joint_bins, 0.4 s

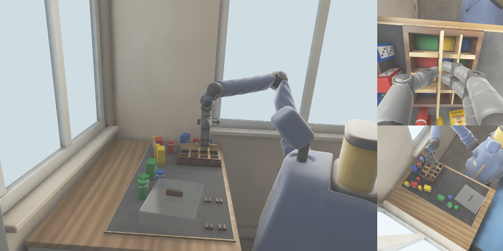R joints 152 42 -130 117 -75 43 38, 612 -271 103, -3 3 -100, -46 89 4, 0, tips 0 -12 175, 15 10 177, -15 11 177. Torso joints 290. Base. Camera -16 1051 672, 47 -83 -30, -86 -50 4

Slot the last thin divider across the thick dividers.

127 129 128 129 129 126 129 0 128 128 128 128 128 128 128 128 128 128 128 128 128
